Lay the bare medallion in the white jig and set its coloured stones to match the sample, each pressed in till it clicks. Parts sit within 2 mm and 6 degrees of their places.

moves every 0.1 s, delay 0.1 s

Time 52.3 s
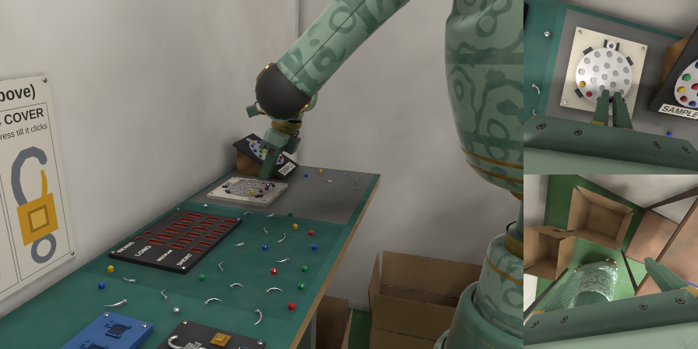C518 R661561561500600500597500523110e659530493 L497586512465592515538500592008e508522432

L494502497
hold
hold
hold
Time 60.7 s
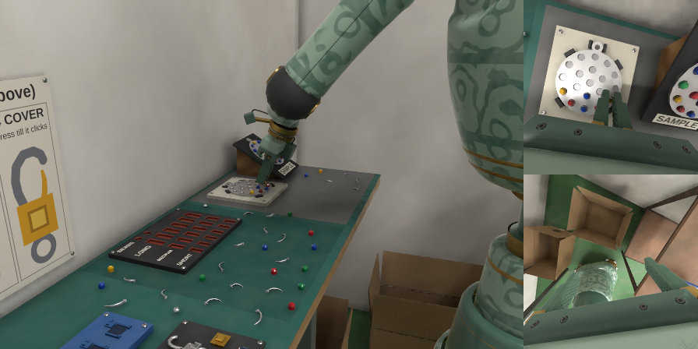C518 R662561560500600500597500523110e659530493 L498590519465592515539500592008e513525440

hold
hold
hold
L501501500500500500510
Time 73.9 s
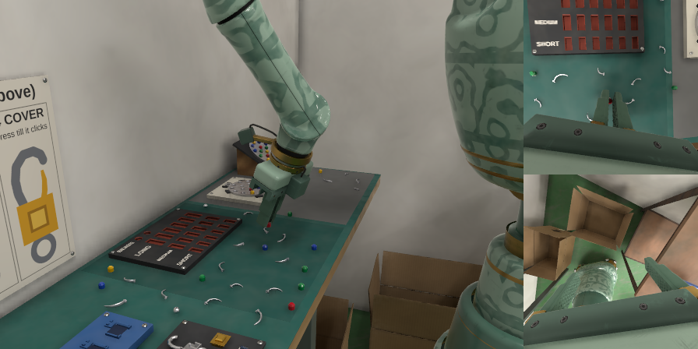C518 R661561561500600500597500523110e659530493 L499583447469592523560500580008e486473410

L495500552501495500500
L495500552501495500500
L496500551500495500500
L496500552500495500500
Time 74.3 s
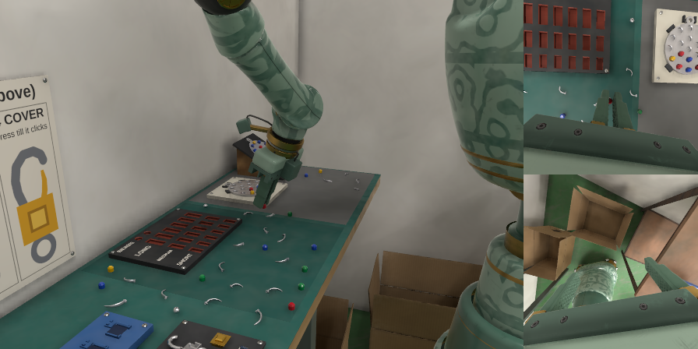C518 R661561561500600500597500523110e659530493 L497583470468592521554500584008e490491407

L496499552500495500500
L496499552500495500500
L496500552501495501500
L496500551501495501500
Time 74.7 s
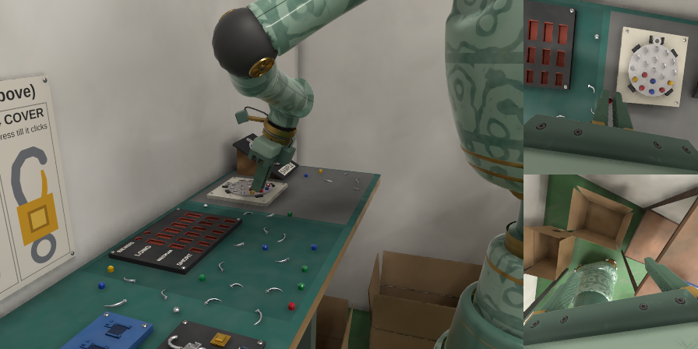C518 R661561561500600500597500523110e659530493 L495583492467593518547500588008e498510418

L496503547501495501500
L496506541500495501500
L497506532500496501500
L498506522501497500500
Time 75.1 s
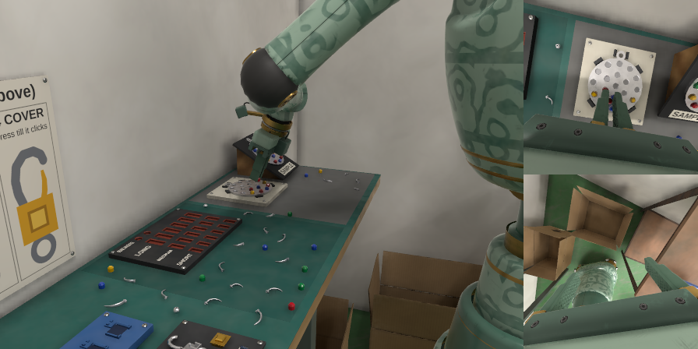C518 R661561561501600500597500523110e659530493 L494585512466593515540500592008e506520435

L498504510
hold
hold
hold
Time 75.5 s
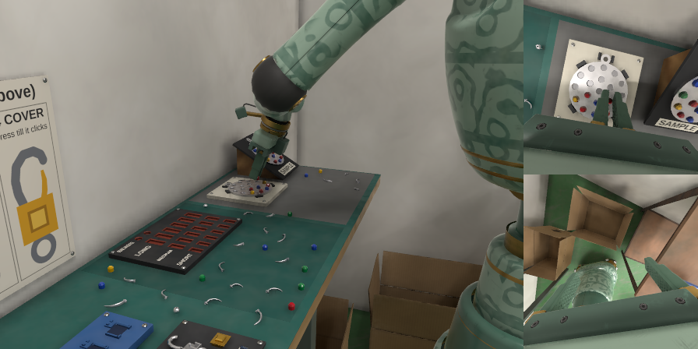C518 R661561561500600500597500523110e659530493 L494586516466593515539499592008e507521437

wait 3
L500500499
hold
hold
L501505499
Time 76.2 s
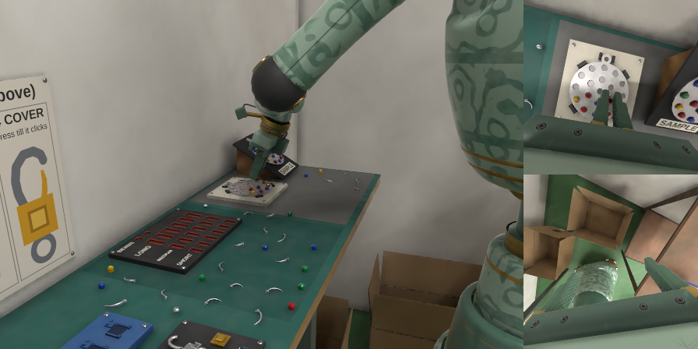C518 R661561561500600500597500523110e659530493 L493587516465593515539499592008e507521437

L501510499
L500511500
L500509501
L499509500
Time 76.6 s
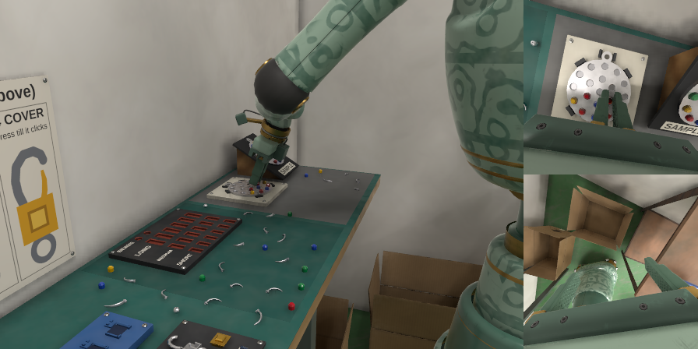C518 R662561561500600500597500523110e659530493 L493590516465593515538499592008e509522438

L499512500
L499508499
L500503499
L501502499
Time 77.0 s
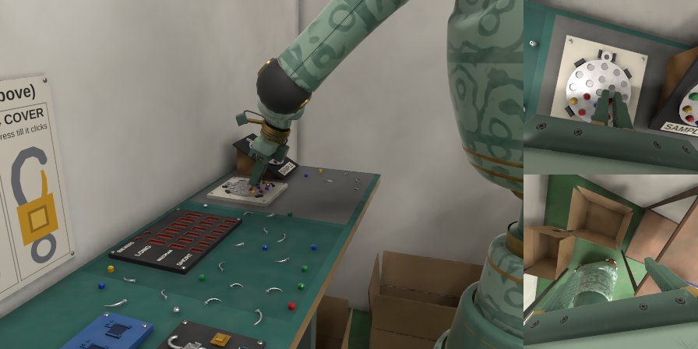C518 R662561561500600500597500523110e659530493 L493590516465593515539499592008e509522438

L501502499500500500500
hold
hold
L500502499500500499510
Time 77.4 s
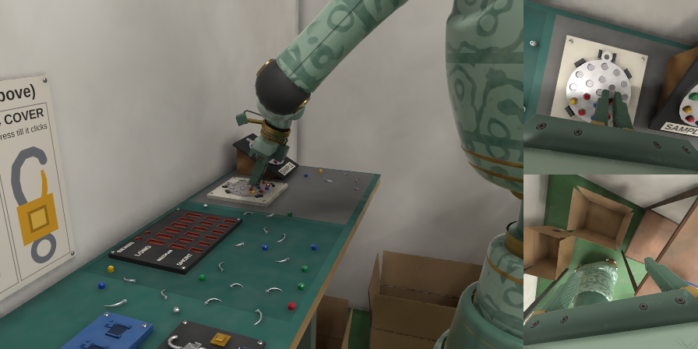C518 R662561561500600500597500523110e659530493 L493590516465592515538500592008e509522438

L500502499500500500505
L500501499
L501495500
L502489497
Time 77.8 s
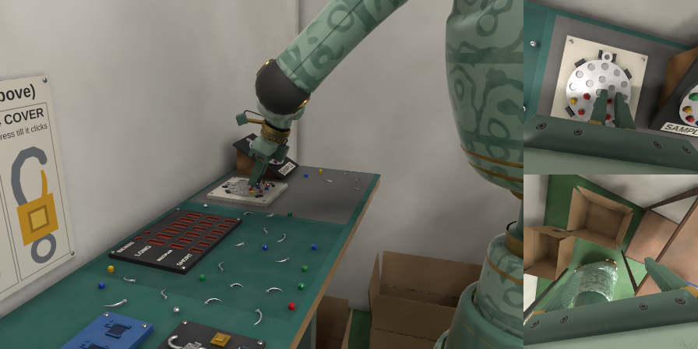C518 R661561561500600500597500523110e659530493 L494590516465592515538500592013e509522437

L506485487
L511486475
L517489463e486489469
L521493454
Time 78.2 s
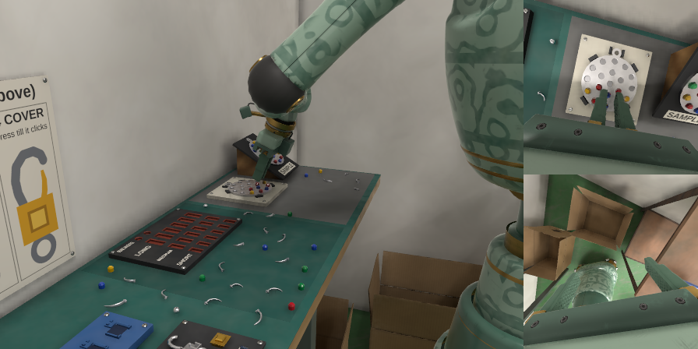C518 R661561561500600500597500523110e659530493 L498584506465592516539499592013e504519428

L522497451
L523500451
L521505455
L518511461
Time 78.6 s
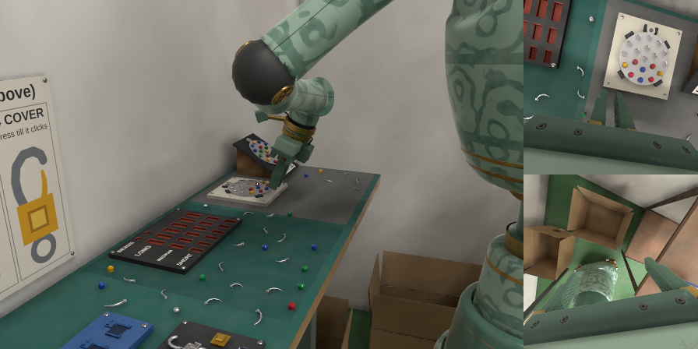C518 R661561561500600500597500523110e659530493 L507584486464592516539499592013e501513413

L514513470
L510512479
L505507489
hold
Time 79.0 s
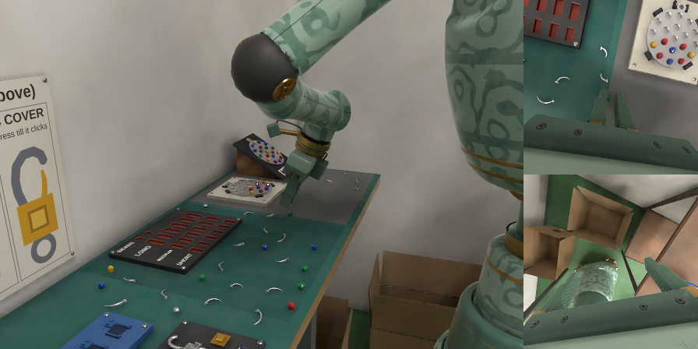C518 R661561561500600500597500523110e659530493 L512589477465592515539500592013e502512408

hold
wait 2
L500505500500500500504
L500510500
L500510500
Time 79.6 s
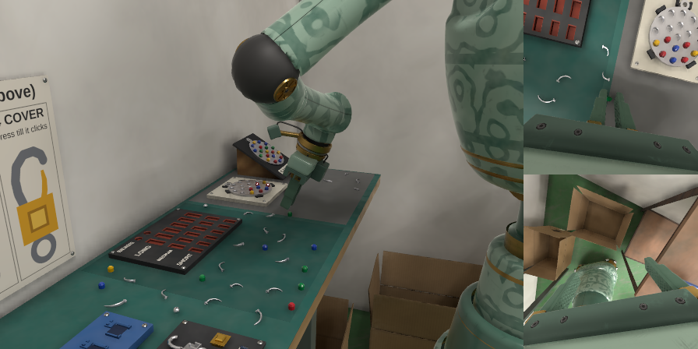C518 R661561561500600500597500523110e659530493 L512591477465592515539500592017e502513408

L501508500
hold
L500501500
hold
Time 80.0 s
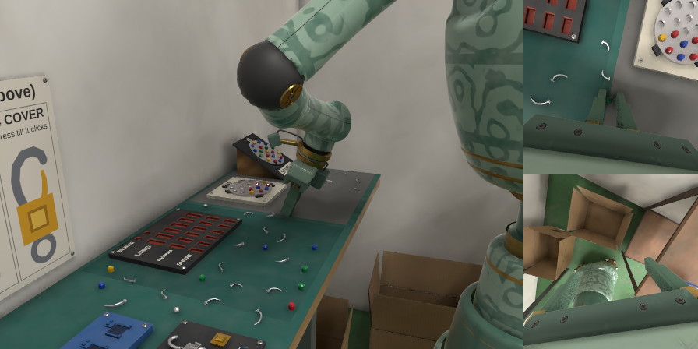C518 R661561561500600500597500523110e659530493 L512594477465592515539500592017e503514408

hold
L500500500500500500483
hold
hold
hold
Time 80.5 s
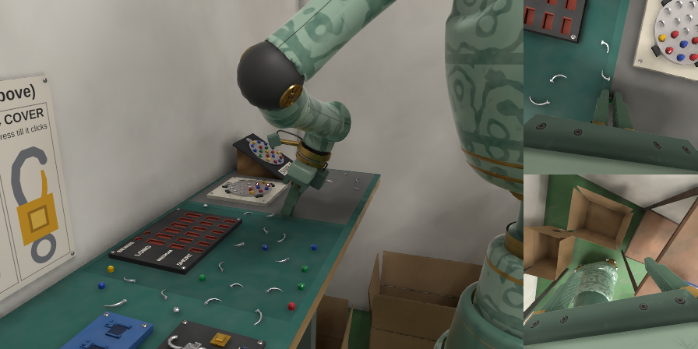C518 R661561561500600500597500523110e659530493 L512594477465592515539500592008e503514408

L500498499
L500492499
L499486501
L493483507
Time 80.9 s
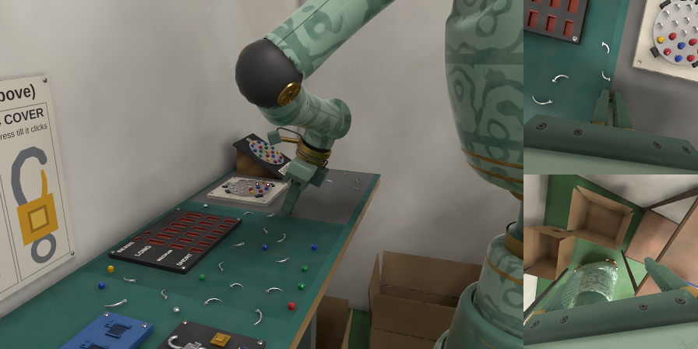C518 R661561561500600500597500523110e659530493 L511590477465592515539500592008e502513408

L485482514
L477484523e490491515
L471489528
L468494531
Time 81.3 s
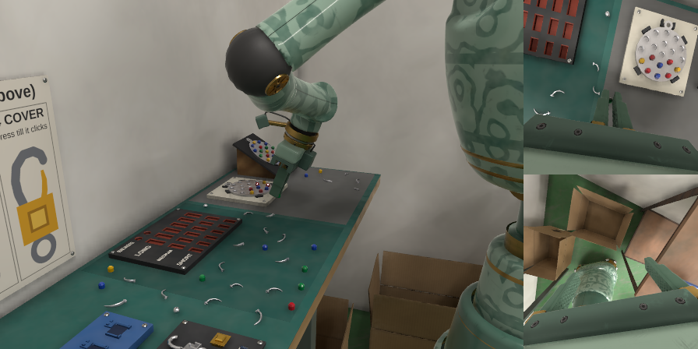C518 R661561561500600500597500523110e659530493 L502584486465592515539500592008e499510413

L468499531
L470502529
L474505526
L480506520
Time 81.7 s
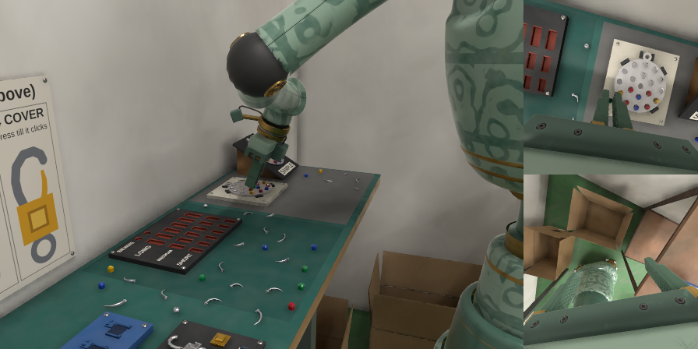C518 R661561561500600500597500523110e659530493 L489585499465593515538500592008e499513422

L486505514500500500500
L493503507
hold
hold
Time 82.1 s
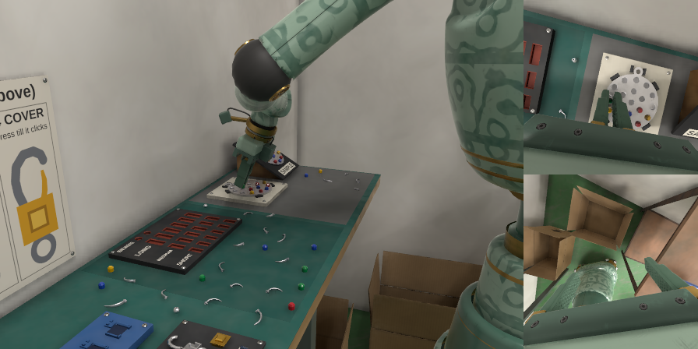C518 R661561561500600500597500523110e659530493 L485586503465593515538500592008e501514425

L500499499
L500500500
L500505500
L500509500
L500510500
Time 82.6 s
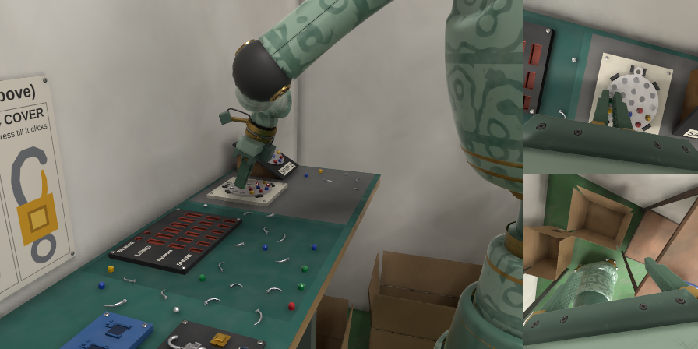C518 R661561561500600500597500523110e659530493 L485588502465593515538500592008e501515426

L500509500
L498510500
L498512500
L499507499
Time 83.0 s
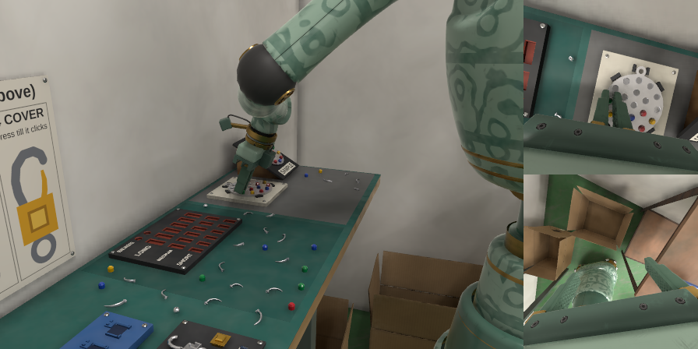C518 R662561560500600500597500523110e659530493 L485590503465592515538500592008e502516426

L500502499
L500501499
hold
hold
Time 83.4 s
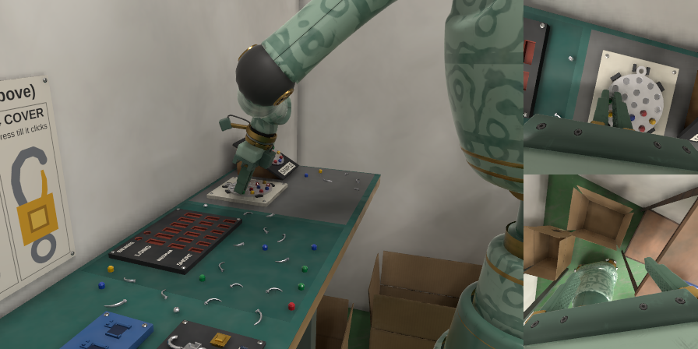C518 R661561561500600500597500523110e659530493 L485590503465593515538500592008e502516426

hold
L500501499500500500510
L500501499500500500505
hold
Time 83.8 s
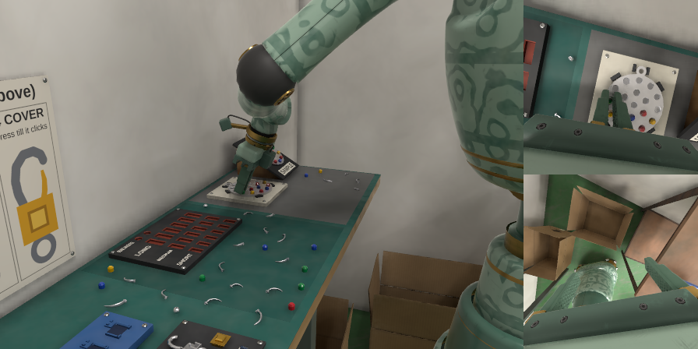C518 R661561561500600500597500523110e659530493 L485590503465592515538500592016e502516426

hold
L500500499
L500494499
L501488501
L509485509500501500500
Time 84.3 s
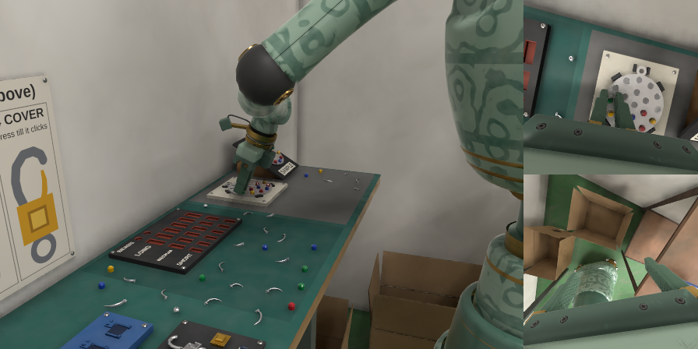C518 R661561561500600500597500523110e659530493 L485589502465593515538500592013e501515425

L518487517500502500500
L527490525500502500500
L533493531500503500500
L535496533500503500500
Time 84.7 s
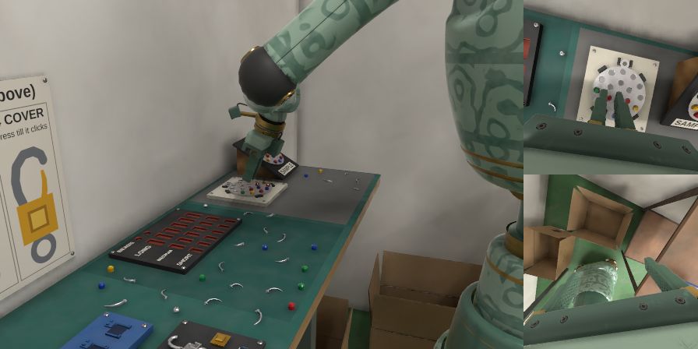C518 R661561561500600500597500523110e659530493 L494584511466593516541500591013e506520433

L536498533500503500500
L536499533500503500500
L536499533500504500500e521509533
L536499533500504500500e522506533
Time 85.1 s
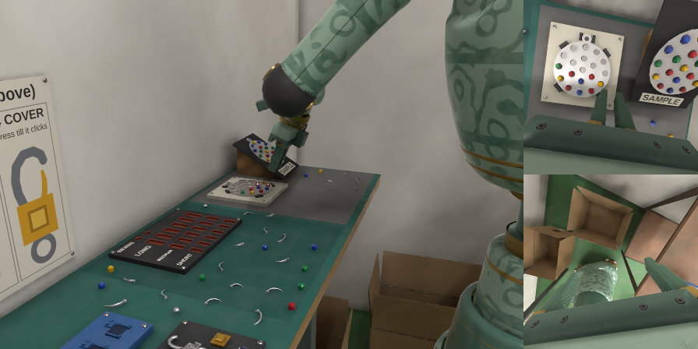C518 R661561561500600500597500523110e659530493 L510583525467593517545500589013e515525447

L536500533501503500500e525505532
L536500533501503500500e527503532
L535501532500503500500e527500532
L532505530500503500500
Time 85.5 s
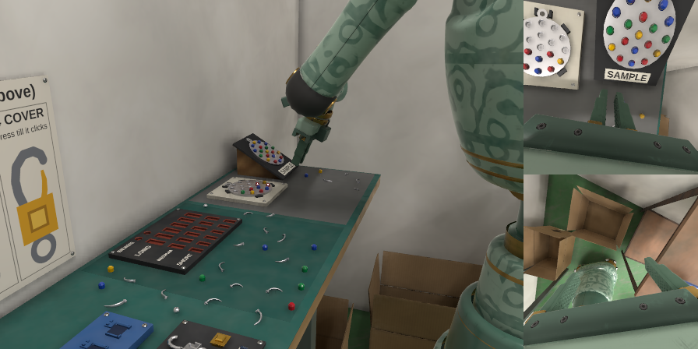C518 R661561561500600500597500523110e659530493 L525584540467593519550500587013e527526461

L528510526501504500500
L521511519501503500500
L514510512501502500500
L507506505
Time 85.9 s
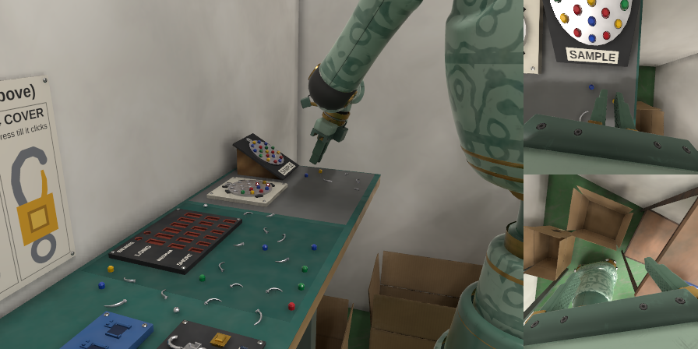C518 R662561561500600500597500523110e659530493 L536588550468593520553500585013e536525470

L502501501
hold
hold
L500505500500500500504
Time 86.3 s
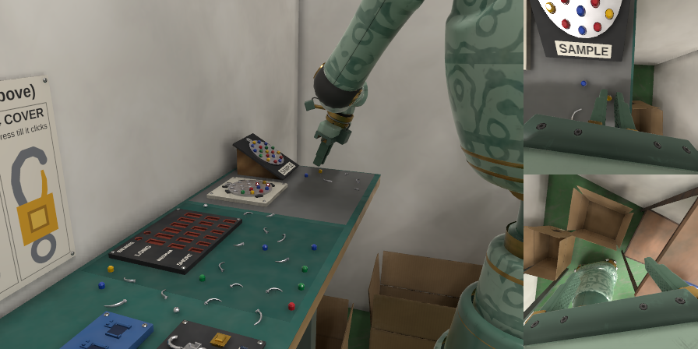C518 R661561561500600500597500523110e659530493 L537589551468592521554500584013e536525470

L500509500
L500510500
L500508500
L500505500
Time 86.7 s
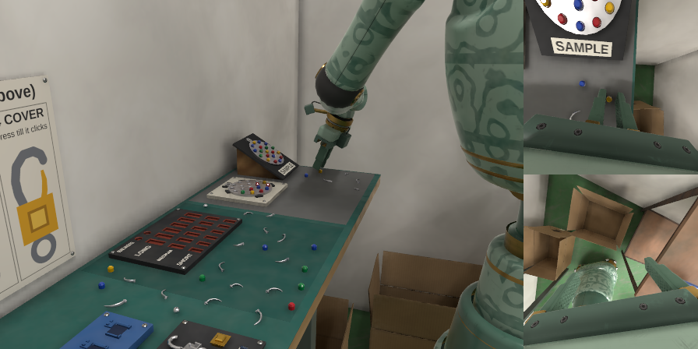C518 R661561561500600500597500523110e659530493 L537592551468593520554500584017e538525471

hold
hold
L500499499
hold
